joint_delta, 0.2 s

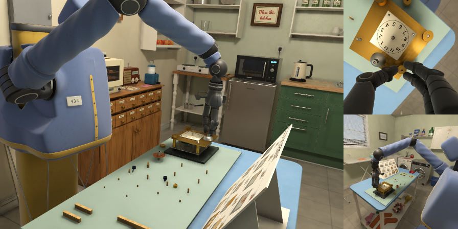R joints 128 -7 -113 92 -61 37 61, 655 271 105, -1 -1 -100, -64 77 0, 11, tips 0 -17 176, 15 16 178, -15 17 178. Torso joints 454. Base. Camera 1141 -782 472, -53 81 -26, 82 57 8

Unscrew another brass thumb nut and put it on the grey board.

R525490468506552521260489t500509497i500496499m500496499 B500500500
